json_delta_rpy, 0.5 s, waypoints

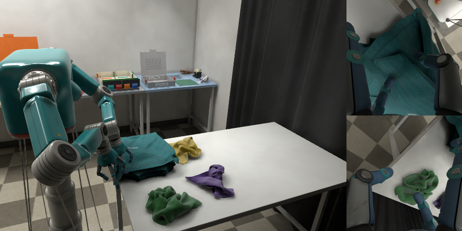R 253 -303 970, 26 2 -97, 96 4 26, 50, tips 0 -32 123, 94 0 110, 0 32 123, -96 0 108. L 324 -85 874, 24 0 -97, -97 -3 -24, 50, tips 0 31 123, 90 0 114, 0 -32 123, -96 0 108. Base. Camera 168 -1213 1615, 32 86 -39, 94 -34 3

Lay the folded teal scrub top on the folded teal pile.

{"right": {"position": {"x": -0.2, "y": 0.1, "z": 0.1}, "thumb": {"thumb_x": 0.0, "thumb_y": -0.1, "thumb_z": 0.0}, "index": {"index_x": 1.9, "index_y": 0.0, "index_z": -2.0}, "middle": {"middle_x": 0.0, "middle_y": 0.4, "middle_z": -0.1}, "ring": {"ring_x": -0.1, "ring_y": 0.0, "ring_z": -0.1}}, "left": {"position": {"x": 0.0, "y": 0.1, "z": -0.2}, "grip": 0.28, "thumb": {"thumb_x": 0.0, "thumb_y": -7.2, "thumb_z": -0.7}, "index": {"index_x": 5.7, "index_y": 0.0, "index_z": -4.7}, "middle": {"middle_x": 0.0, "middle_y": 8.6, "middle_z": -0.6}, "ring": {"ring_x": 1.5, "ring_y": 0.0, "ring_z": 1.0}}}
